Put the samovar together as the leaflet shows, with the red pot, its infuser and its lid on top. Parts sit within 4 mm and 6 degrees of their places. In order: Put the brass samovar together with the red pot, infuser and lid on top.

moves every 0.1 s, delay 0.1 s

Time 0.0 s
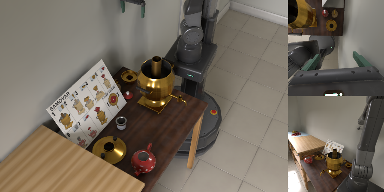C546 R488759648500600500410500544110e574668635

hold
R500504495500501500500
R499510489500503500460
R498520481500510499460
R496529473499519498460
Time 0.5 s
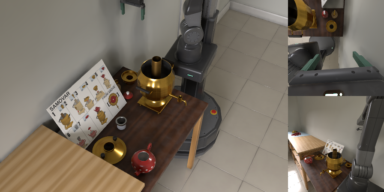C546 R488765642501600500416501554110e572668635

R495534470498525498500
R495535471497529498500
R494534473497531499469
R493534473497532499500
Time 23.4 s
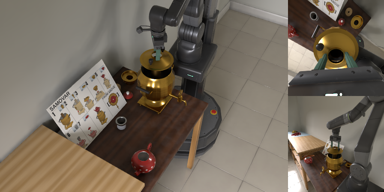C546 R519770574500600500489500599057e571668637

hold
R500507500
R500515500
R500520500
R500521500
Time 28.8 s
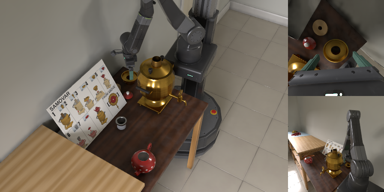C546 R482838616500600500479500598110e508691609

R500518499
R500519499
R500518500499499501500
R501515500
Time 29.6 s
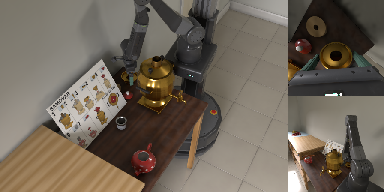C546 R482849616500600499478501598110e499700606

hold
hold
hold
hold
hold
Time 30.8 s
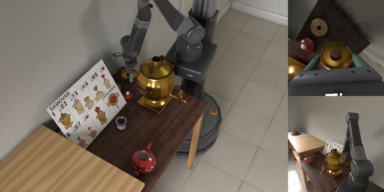C546 R482835615500600499478501598099e511689610

R506448492
R507448491
R508448490
R509448488
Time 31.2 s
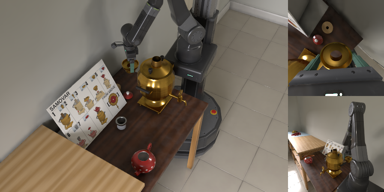C546 R485813611500600499478500598099e534676617

R511449486
R512451484
R514452483
R516453481500501500500
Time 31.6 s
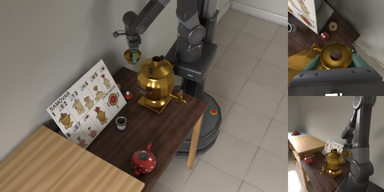C546 R489794605500600500478500598099e554670626

R519455479
R522458477
R524461475
R527464472
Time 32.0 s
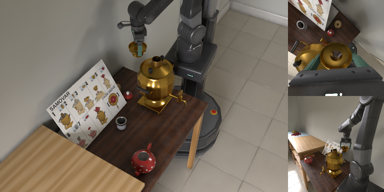C546 R499773595499600500479500598099e569668634

R529468469
R532475467
R533481466
R530490470
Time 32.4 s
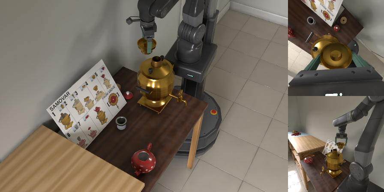C546 R512762581499600500479500598099e574668641

R523498476
R515503484
R508504491
R503503496
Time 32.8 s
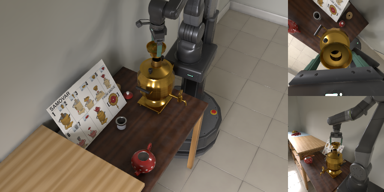C546 R519762574500600500479500598099e573668641

R501501499
hold
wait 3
R499500500
hold
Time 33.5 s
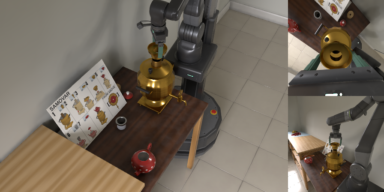C546 R519762574500600500479500598099e572668641

hold
hold
R499506499
R499513499
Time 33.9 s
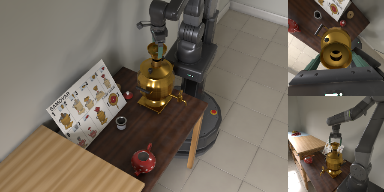C546 R519764574500600500479500598099e572668640

R499518499
R500519500
R500518501
R500515501
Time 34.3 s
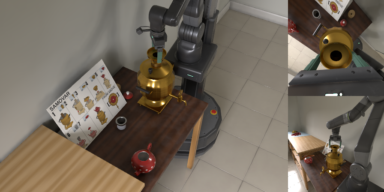C546 R519772574500600500479500598099e570668636

R500511500
R501508500
R501504500
R500501500
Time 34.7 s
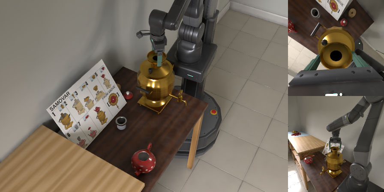C546 R519775574500600500479500598099e569668635

hold
hold
R500501500500500500511
hold
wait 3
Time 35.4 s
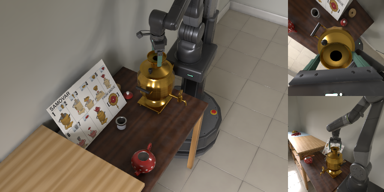C546 R519776574500600500479500598110e569668634

hold
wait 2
R500489500
R500478499
R498469492500499500500
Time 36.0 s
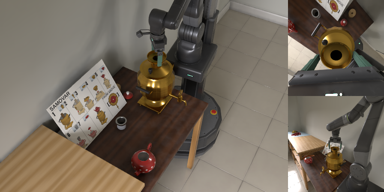C546 R519769573500600499479500598110e570668637

R495466481500498500500
R492475465500495500500
R490490453501491500500
R489505447501488500500
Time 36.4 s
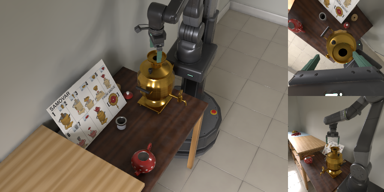C546 R516761560500600500472500596110e567668629

R489514447500487500500
R490520449499486500500
R491524451499485500460
R493528453500485500460
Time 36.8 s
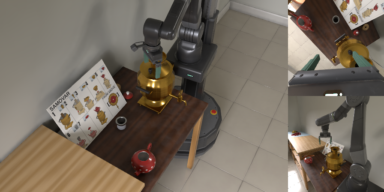C546 R511769538500600500453500588110e558672608

R494531454500485500460
R495533456499485500460
R496534458499485500460
R497536460499486500471
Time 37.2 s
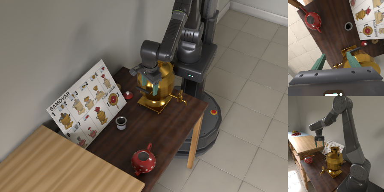C546 R509783518500600501434500575070e552681588

R497538461499486500500
R497539462499485500500
R499540463500485500500
R499541464500486501500
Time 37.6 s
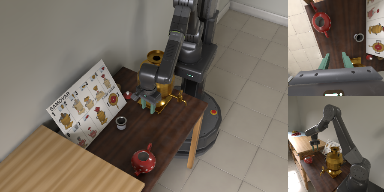C546 R507800502500600501420500559041e548693570

R499542465499486501500
R499543467499487500500
R500542468499489500500
R500537473499492500500
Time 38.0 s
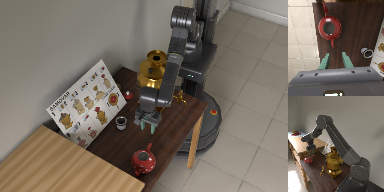C546 R507821485500600501409500542041e545709554

R500530480499495500500
R499519488
R500510494
R500503498
